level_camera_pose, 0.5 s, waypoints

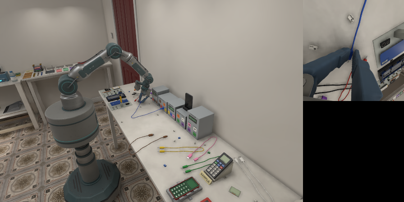R -144 757 1433, -37 93 9, -90 -38 21, 11. Base. Camera 776, -2 47 88, 100 5 0
R464689608463593509410462521011 B500500500

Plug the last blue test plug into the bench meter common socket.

R463693609463593509410462522011
